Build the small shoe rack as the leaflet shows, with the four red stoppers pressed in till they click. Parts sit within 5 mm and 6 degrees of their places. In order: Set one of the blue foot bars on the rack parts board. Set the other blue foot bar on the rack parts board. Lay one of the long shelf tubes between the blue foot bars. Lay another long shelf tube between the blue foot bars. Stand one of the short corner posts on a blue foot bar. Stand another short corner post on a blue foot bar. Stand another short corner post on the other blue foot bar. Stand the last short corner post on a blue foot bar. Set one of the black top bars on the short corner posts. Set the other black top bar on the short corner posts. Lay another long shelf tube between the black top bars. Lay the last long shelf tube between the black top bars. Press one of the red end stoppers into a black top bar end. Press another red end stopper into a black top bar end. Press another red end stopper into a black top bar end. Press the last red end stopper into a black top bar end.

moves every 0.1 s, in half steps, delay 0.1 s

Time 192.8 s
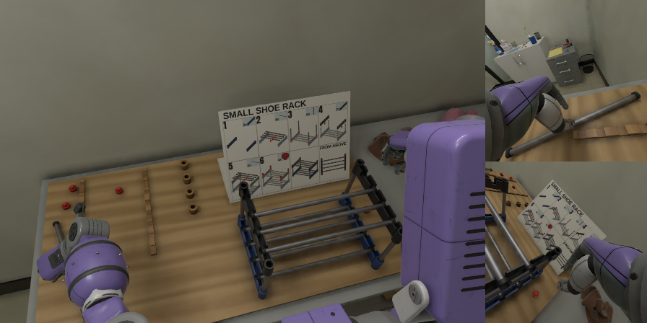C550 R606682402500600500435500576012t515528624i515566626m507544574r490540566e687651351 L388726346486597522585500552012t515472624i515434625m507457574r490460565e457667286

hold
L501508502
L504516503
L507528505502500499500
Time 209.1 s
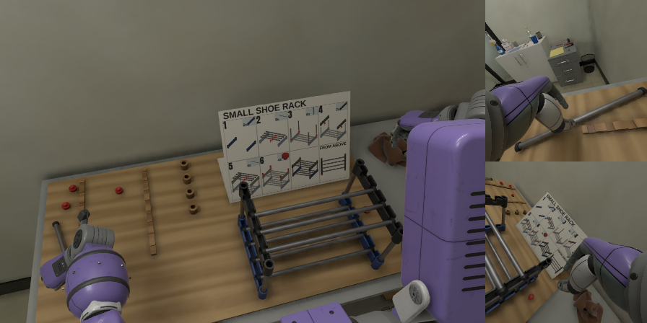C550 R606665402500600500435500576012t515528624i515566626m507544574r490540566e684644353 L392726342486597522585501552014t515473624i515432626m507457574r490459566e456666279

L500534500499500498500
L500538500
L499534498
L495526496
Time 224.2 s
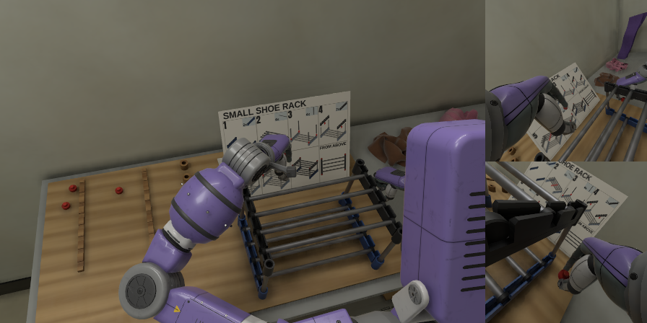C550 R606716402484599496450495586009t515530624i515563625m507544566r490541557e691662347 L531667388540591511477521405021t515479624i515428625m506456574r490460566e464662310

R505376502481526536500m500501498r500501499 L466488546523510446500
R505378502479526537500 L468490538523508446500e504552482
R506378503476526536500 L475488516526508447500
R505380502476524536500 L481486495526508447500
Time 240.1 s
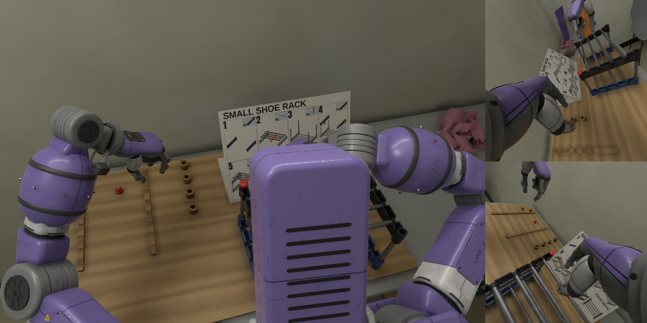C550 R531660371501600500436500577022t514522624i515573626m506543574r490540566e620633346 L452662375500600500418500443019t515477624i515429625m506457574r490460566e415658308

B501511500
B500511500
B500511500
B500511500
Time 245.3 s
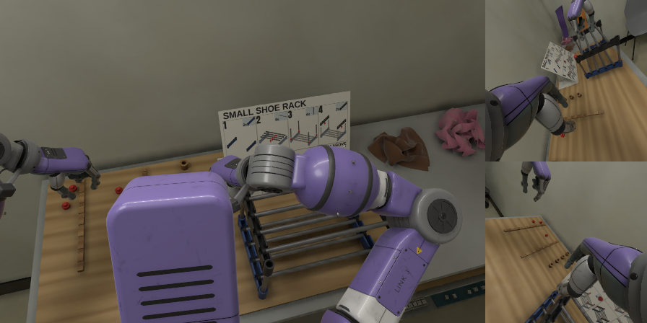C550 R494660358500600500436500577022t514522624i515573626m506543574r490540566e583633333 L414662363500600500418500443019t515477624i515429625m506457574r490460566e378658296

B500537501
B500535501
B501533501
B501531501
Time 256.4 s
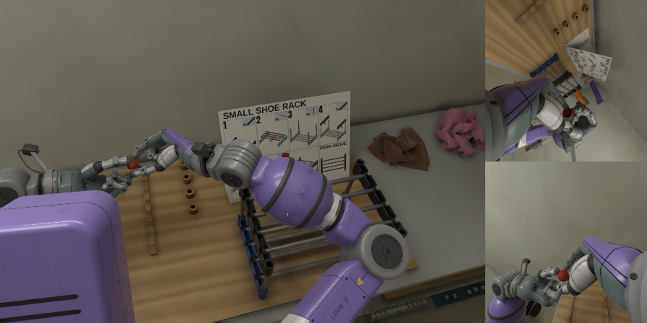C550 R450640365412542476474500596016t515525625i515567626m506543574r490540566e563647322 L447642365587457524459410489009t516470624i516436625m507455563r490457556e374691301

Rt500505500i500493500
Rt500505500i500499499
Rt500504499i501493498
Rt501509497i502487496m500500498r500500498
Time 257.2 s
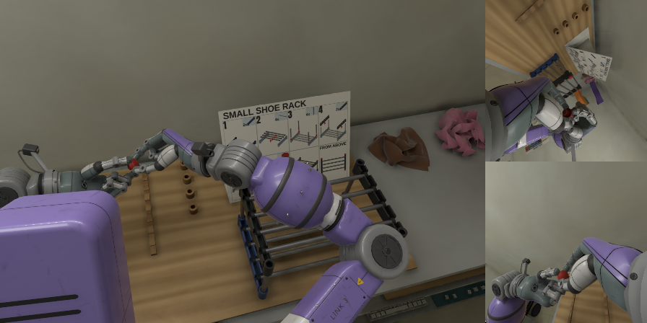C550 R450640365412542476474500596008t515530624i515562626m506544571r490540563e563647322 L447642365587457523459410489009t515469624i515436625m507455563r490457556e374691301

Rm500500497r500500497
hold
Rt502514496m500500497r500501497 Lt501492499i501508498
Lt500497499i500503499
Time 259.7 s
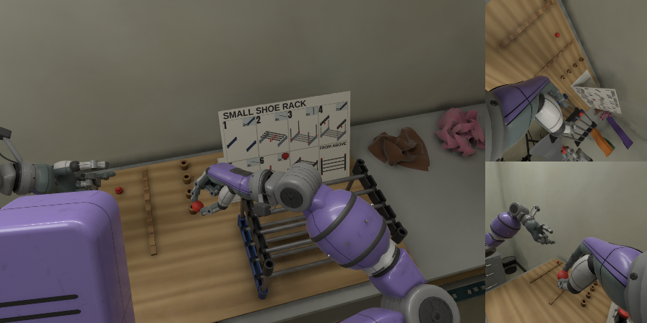C550 R482656352443580484440472575009t516530624i516562626m506545563r490542556e579653296 L430653370597499525506404474021t515479624i515428625m507457574r490460566e363677300

R582550454527458462500 L465522528516506558500
R585550455524456461500e513510461 L465522528516508558500
R583552456519456460500t503514496r500501500 L467520527515512556500
R580552458517456461500 L468522529512514555500
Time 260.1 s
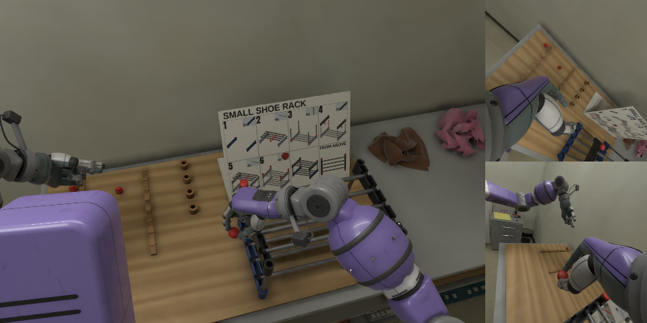C550 R503668341473596492412479543009t516530624i516562626m506545563r490542556e583654285 L421659376589540524546420461021t515479624i515428625m507457574r490460566e363667303

R566552463511462466500 L469522531510516556500
R552550471508470473500 L468524529510520556500
R531538485504484482500 L470522528508522552500
R513526495500492491500 L471524530507522553500
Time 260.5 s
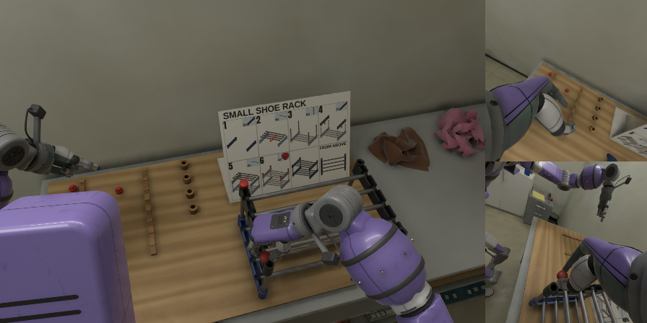C550 R518679334498600498401498517009t517530624i516562626m506545563r490543556e584655278 L414665382569570518567447448021t515479624i515428625m507457574r490460566e366659306

R503514498 L471524530504524553500e516470512
L471526530501526552500e515472510
L471526530499528551500
Rt500515496 L473526529498528549500
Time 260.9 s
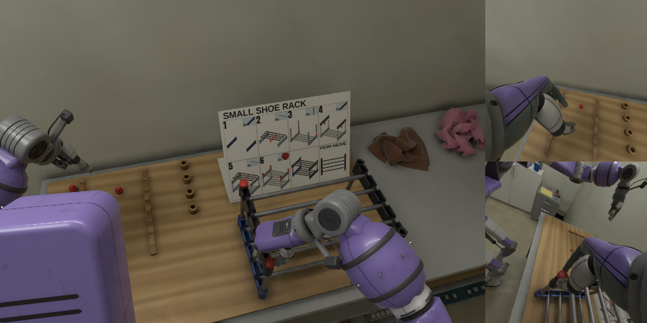C550 R520683333502600498401502513009t517530624i516562626m506545563r490543556e584655277 L406671388540591510571476434021t515479624i515428625m507457574r490460566e369654308

L476524527496526546500
L477522524495524541500
L484516516496518530500
L490510510496510518500
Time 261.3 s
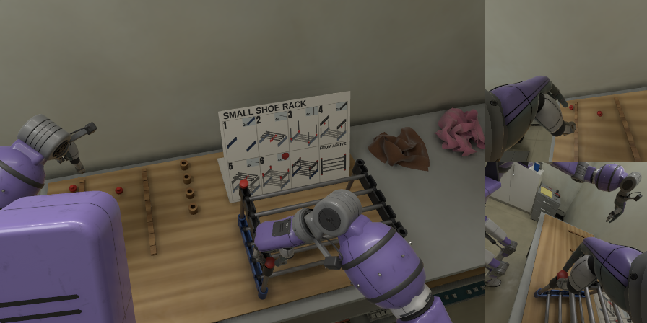C550 R520682333502600498401502513009t517530624i516562626m506545563r490543556e584655277 L399677394508600502561496421021t515479624i515428625m507457574r490460566e374651311

L496504505498504508500
hold
hold
hold
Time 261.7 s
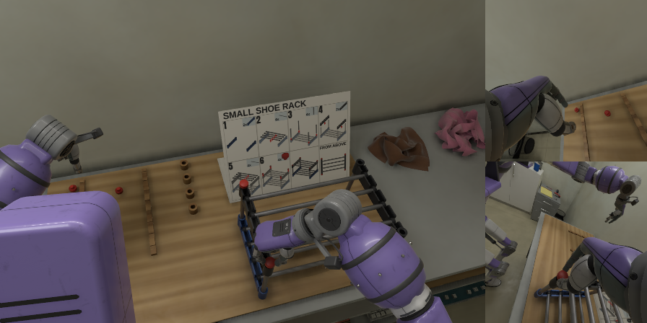C550 R520682333502600498401502513009t517530624i516562626m506545563r490543556e584655277 L397678395500600500558500418021t515479624i515428625m507457574r490460566e375651312

hold
R499500503503500501500
R500502504
R500504504502500503500
R500506504502500503500
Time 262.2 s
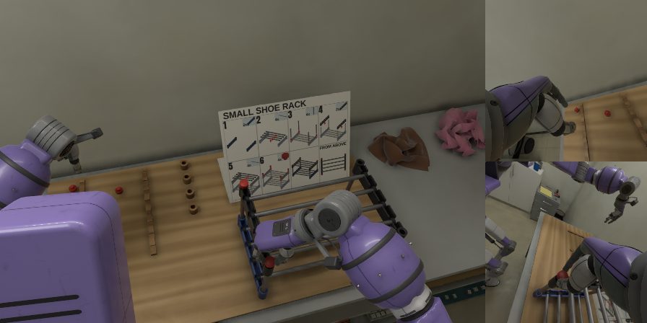C550 R520683334501600499401501513009t517530624i516562626m506545563r490543556e584655277 L397678395500600500558500418021t515479624i515428625m507457574r490460566e375651312

R499508503
R500510500
R500512500
R500512500
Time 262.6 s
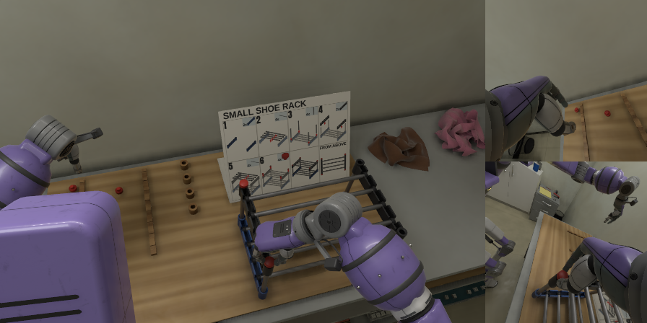C550 R520685334500600500401500513009t517530624i516562626m506545563r490543556e584655276 L397678395500600500558500418021t515479624i515428625m507457574r490460566e375651312

R500512500
R500512500
R500512500
R502512499
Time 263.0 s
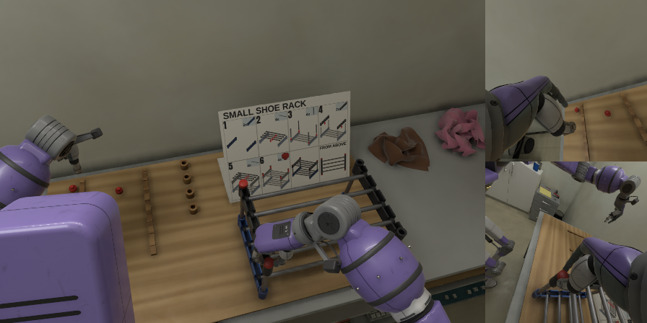C550 R520686334499600500401499513009t517530624i516562626m506545563r490543556e584655276 L397678395500600500558500418021t515479624i515428625m507457574r490460566e375651312

hold
hold
R501510502
hold
R501508502t500507498i501492498
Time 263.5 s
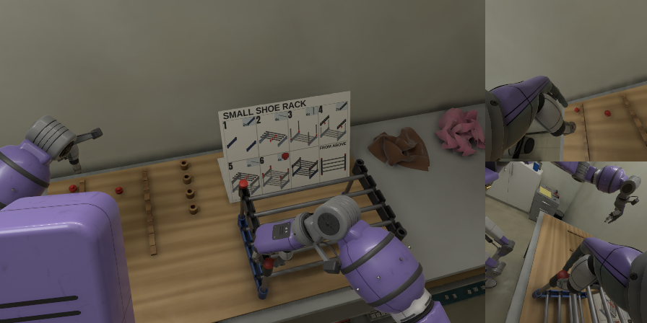C550 R520686334499600500401499513009t517530624i516562626m506545563r490543556e584655275 L397678395500600500558500418021t515479624i515428625m507457574r490460566e375651312

R503502501t499500500i500499500
R502500499t500499500i500501500
Rt500499500i500502500
R500496500t500498500i500502500 L502508503502500499500
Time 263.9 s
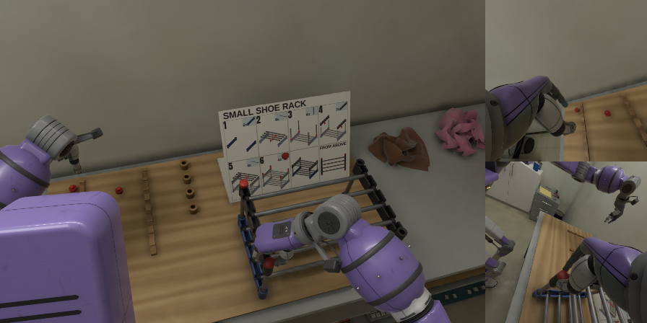C550 R520686334500600500401500513011t516528625i516563626m506545563r490543556e584655276 L397678395500600500558500418021t515479624i515428625m507457574r490460566e375651312

R500486500t500498500i500503500 L502520508504500495500
R491472505t500494500i500507500m500499504r500498504 L505544518509500488500
R475458509500498500500t499497500i499505500m500498507r500499505 L510570526516498480500
R453458515500494500500m500499508r500499505 L514596538519498473500e487566489
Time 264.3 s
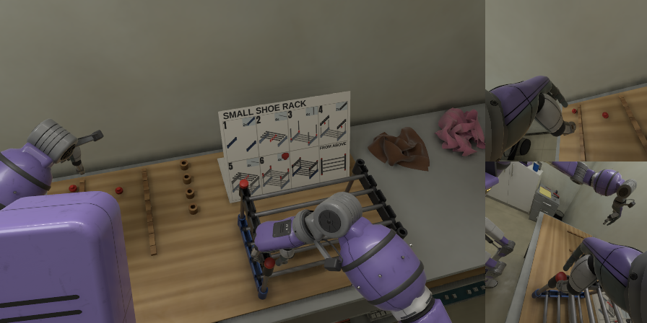C550 R519683334500600500401500513016t516525625i516567626m506544564r490543557e584655277 L398682397504600503558500418021t515479624i515428625m507457574r490460566e374654311

R431468520500494500500m500500506r500499505 L515610544522498470500e490570487
R429482521500494500500m500501504r500499505 L515616547525496466500
R447494516m500500502r500499504 L515616544525496466500
R466500509m500500502 L515612540524498469500
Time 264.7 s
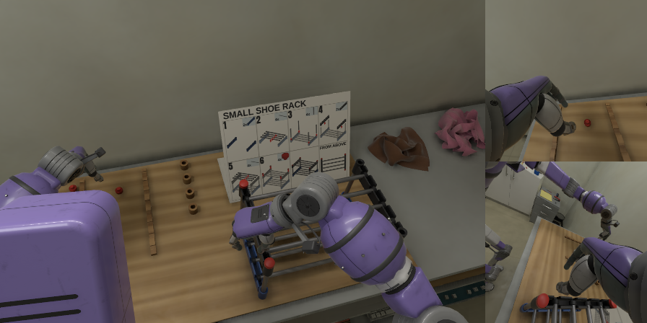C550 R507676338500600500400500509018t515523625i515570626m507543572r490541564e581653291 L402704406524595518559500420021t515479624i515428625m507457574r490460566e373668309

L514600533519498476500
R498500501 L508576523514498483500
L507548512509498491500e510524497
L501526506
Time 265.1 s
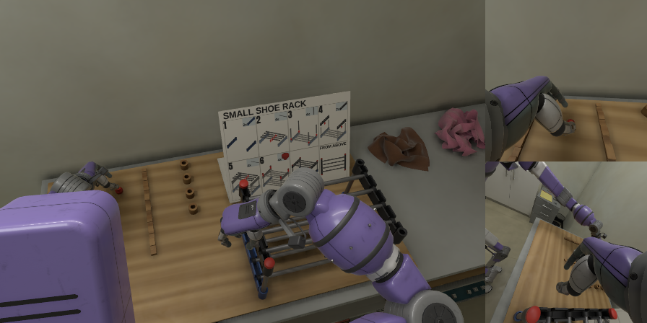C550 R503676339500600500400500509018t515523625i515570626m507543574r490540566e579653295 L406724414541586530560499420021t515479624i515428625m507457574r490460566e377682307

hold
hold
hold
hold
L500508500
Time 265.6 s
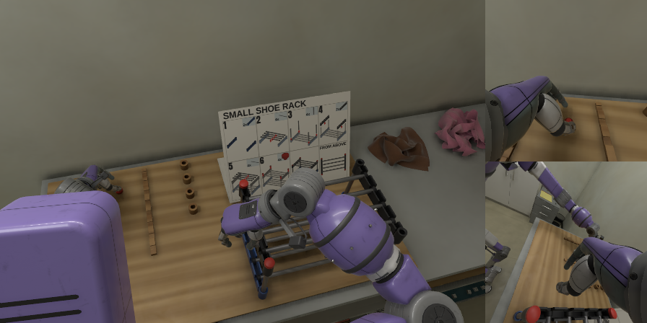C550 R503676339500600500400500509018t515523625i515570626m507543574r490540566e580653295 L406727414542585532561500421021t515479624i515428625m507457574r490460566e377683307

L502518499
L502530499502500499500
L500536500
L500536500
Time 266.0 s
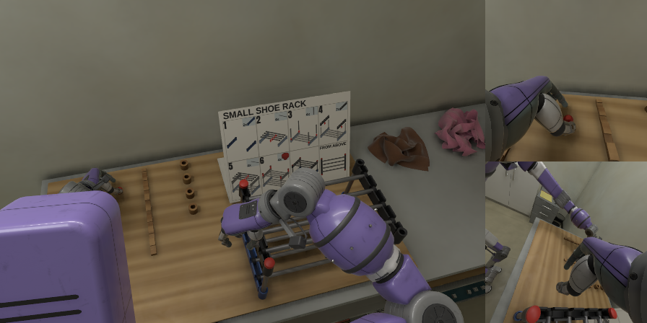C550 R503676339500600500400500509018t515523625i515570626m507543574r490540566e580653295 L406731414542585533561500421021t515479624i515428625m507457574r490460566e378685307

L500530500
L500524500
L500514500
hold
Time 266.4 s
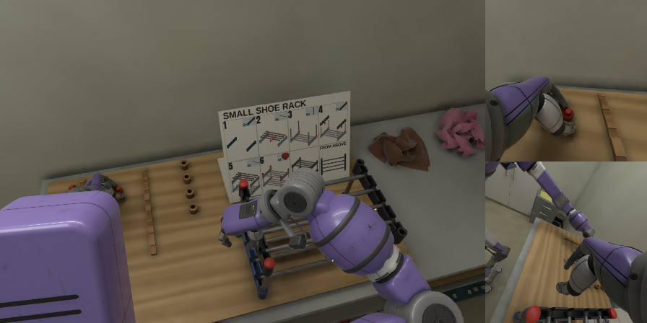C550 R503676339500600500400500509018t515523625i515570626m507543574r490540566e580653295 L406737414542585533561500421021t515479624i515428625m507457574r490460566e380688307

L500502500
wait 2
Rt500498500i500502500 Lt500496500i500504500
hold
Li500504500
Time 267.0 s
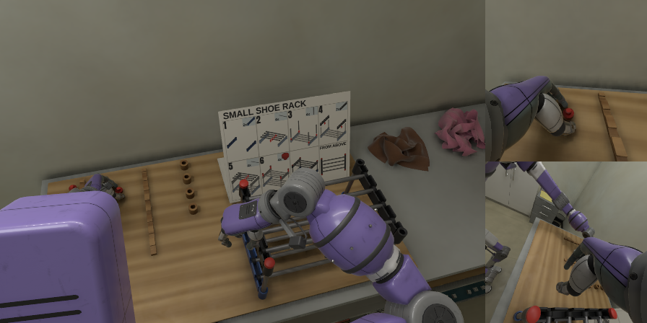C550 R503676339500600500400500509019t515523625i515571626m507543574r490540566e580653295 L406737414542585533561500421021t515478624i515429625m507457574r490460566e380688307

Ri500501499 Lt500496500i500504500
Li500504500
Lt500496500i500504500
Lt499495500i500504500
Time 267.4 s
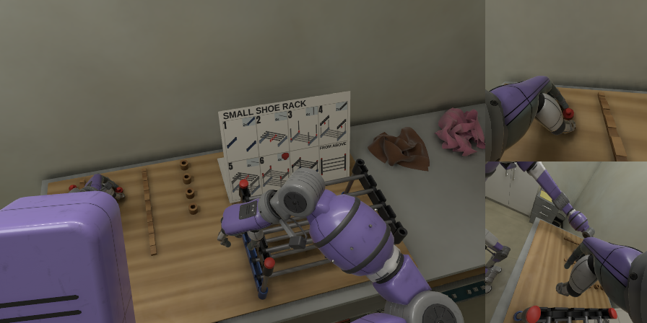C550 R503676339500600500400500509021t515522625i515572625m507543574r490540566e580653295 L406737414542585533561500421015t516476624i515434625m507457574r490460566e380688307

Li500504500
Lt499494500i500505500
Lt499498500i500501500
Lt500493498i501505498
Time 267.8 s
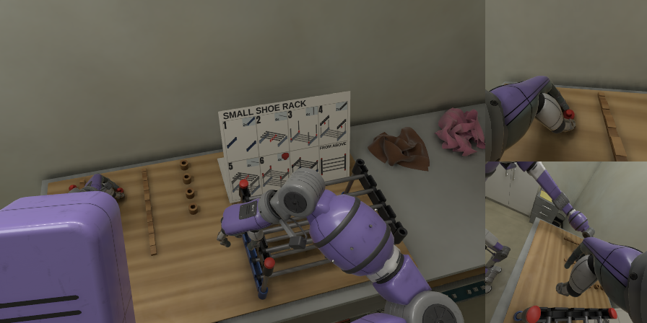C550 R503676339500600500400500509021t515522625i515573625m507543574r490540566e580653295 L406737414542585533561500421012t516474625i515438626m507457574r490460566e380688307

Lt500489497i501509497m500500497r500500497
Lt500486496i501510496
Lm500500497r500500497
R497496502501496502500 L500498500i502510497m500500497r500500497
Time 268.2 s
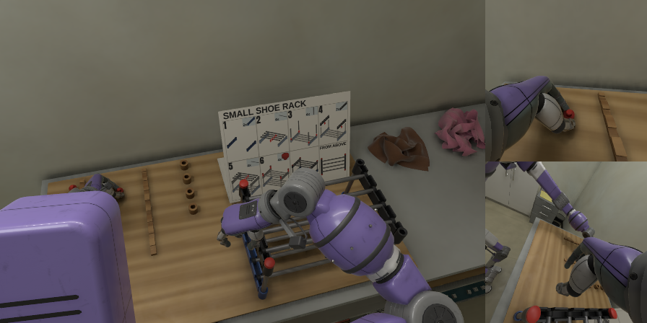C550 R503676339500600500400500509021t515522625i515573625m507543574r490540566e580653295 L406737414542585533561500421010t516473625i515439625m507457572r490459563e380688307

R491490505506492506500 L500490500m500500497
R480480509510484513500 L503476496498500497500t500490498i501509498m500500497r500500497
R468468513514474522500 L507458487497496490500t500494499i500507499m500500497r500499497
R456458520522466527500 L513444470491492480500t500495499i500506499m500500497e464484485
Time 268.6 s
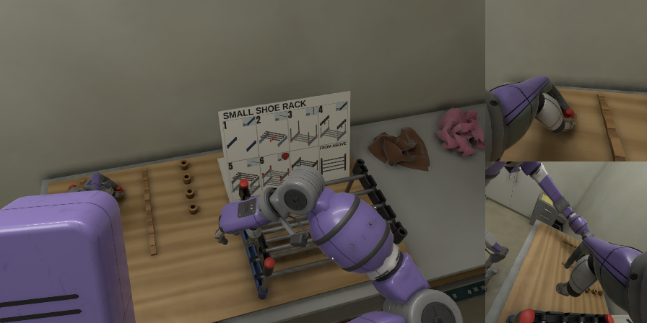C550 R501674340495600503400495503021t515522625i515573625m507543574r490540566e579653297 L406735414543584532561499421009t515472624i516438625m507456568r490459560e379688307

R450454521525462529500 L523436451486488467500i501506498m500499498r500499499e454484480
R446450523531460531500 L531428437480484456500t501493498i501507497
R446450523533460530500 L536428425475482450500t501491498i501508497
R446450523536460528500e479490537 L540426420471484448500t501490498i501509498m500500499r500499499e475498484
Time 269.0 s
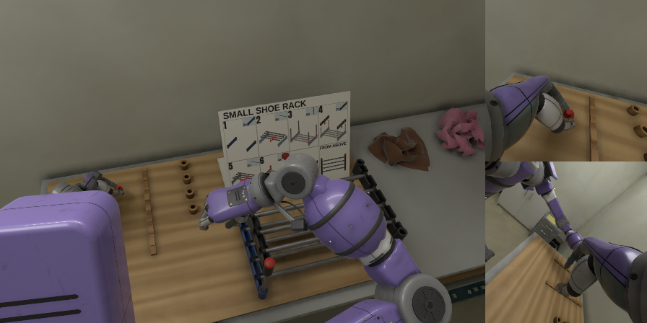C550 R490664345472595517406477473021t515522625i515573625m507543574r490540566e576652303 L411722405558576530566479428011t515473624i515438625m507456565r490458558e370685302

R446452523540464526500 L541428422471486448500t501489497i502510497m500500498r500499498e469494476
R447452525542466527500 L541428422468488447500t501488497i502512496e470492478
R447452525544466526500 L542430419465490446500i502512496e473496481
R445452524547468522500 L543426421464492447500
